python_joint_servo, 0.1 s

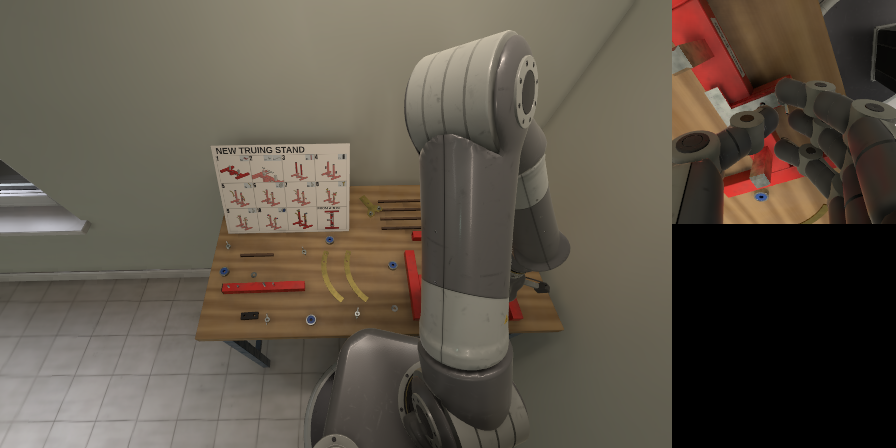R joints -32 37 -62 142 52 42 99, 357 -139 104, 0 0 -100, -97 23 0, 8, tips 0 -17 176, 30 1 172, 0 14 178, -30 2 172. Torso joints 853. Base. Camera 9 172 859, 54 12 -83, 22 -98 0
arm.servo_j([-0.553, 0.642, -1.080, 2.482, 0.916, 0.740, 1.735])
arm.gripper.move(0.008)
arm.move_thumb(0.000, -0.017, 0.176)
arm.move_index(0.030, 0.001, 0.172)
arm.move_middle(0.000, 0.014, 0.178)
arm.move_ring(-0.030, 0.002, 0.172)
torso.move(0.853)
base.move(0.000, 0.000, 0.000)

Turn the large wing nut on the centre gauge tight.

arm.servo_j([-0.491, 0.598, -1.011, 2.477, 0.864, 0.680, 1.504])
arm.move_index(0.030, 0.002, 0.172)
